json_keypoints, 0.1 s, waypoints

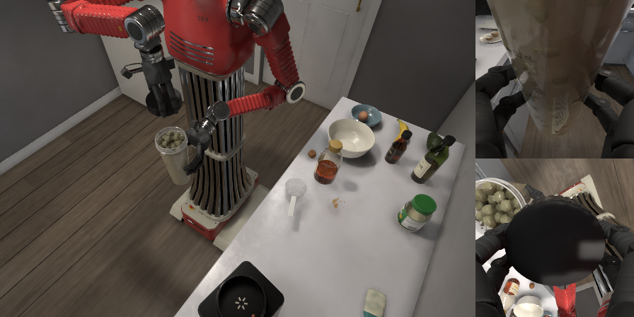R 368 121 383, 0 0 -100, -47 -88 0, 89, tips 19 -53 147, 18 52 147, -18 54 147, -18 -53 147. L 427 194 187, 97 4 -25, 4 -100 0, 67, tips 18 42 146, 18 -41 146, -18 -39 146, -18 40 146. Camera 813 714 975, -51 -37 -78, -58 81 0
{"right": {"points": [368.3, 120.7, 502.6, 393.4, 168.9, 382.5, 342.4, 72.1, 382.8], "thumb": [18.7, -53.1, 146.8], "index": [18.4, 52.3, 147.1], "middle": [-18.4, 54.2, 147.1], "ring": [-18.4, -52.9, 147.1]}, "left": {"points": [310.6, 189.8, 216.9, 428.5, 150.6, 187.3, 425.1, 238.0, 187.2], "thumb": [18.0, 42.4, 146.3], "index": [18.4, -41.0, 146.1], "middle": [-18.4, -38.5, 146.5], "ring": [-18.4, 39.7, 146.4]}}

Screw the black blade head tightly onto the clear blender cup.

{"right": {"points": [367.7, 120.3, 502.7, 389.3, 161.8, 382.6, 345.4, 78.4, 382.8], "thumb": [17.3, -20.9, 143.8], "index": [22.4, 4.3, 138.1], "middle": [-14.4, 3.2, 138.1], "ring": [-14.4, -2.9, 138.1]}, "left": {"points": [309.1, 189.2, 218.3, 427.1, 158.2, 189.1, 423.5, 231.6, 188.8], "thumb": [18.3, 9.0, 137.8], "index": [18.4, 8.7, 128.2], "middle": [-18.4, 10.3, 127.6], "ring": [-18.4, -10.1, 127.4]}}
